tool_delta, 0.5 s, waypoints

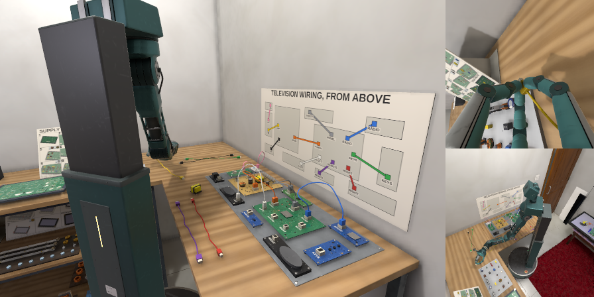R -468 405 1372, -63 54 56, 41 84 -36, 7, tips 0 -5 151, 14 8 151, -12 7 151. Base. Camera 1294, -1 28 96, 100 5 0

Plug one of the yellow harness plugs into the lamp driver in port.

R508384355517491492512t500500500i465482471m534480470 B500500500
